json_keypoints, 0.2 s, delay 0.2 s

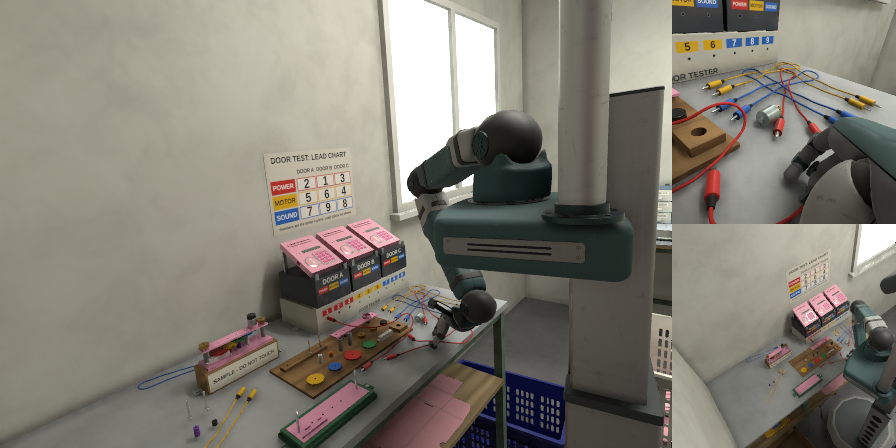R 288 -158 5, 56 10 -82, 20 -98 2, 30, tips 16 15 113, 16 78 115, 6 43 74. Camera -76 733 527, 58 -79 -18, -81 -57 -10
{"arm": {"points": [221.1, -170.2, 103.7, 283.0, -133.6, 4.3, 293.1, -182.9, 5.2], "thumb": [16.0, 15.4, 113.0], "index": [16.3, 78.2, 115.4], "middle": [6.3, 43.4, 74.0]}}

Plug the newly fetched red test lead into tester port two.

{"arm": {"points": [221.9, -170.7, 101.1, 281.8, -125.2, 1.7, 295.4, -191.4, 2.6], "thumb": [15.1, 4.2, 120.0], "index": [15.1, 92.2, 122.2], "middle": [6.3, 43.4, 74.7]}}
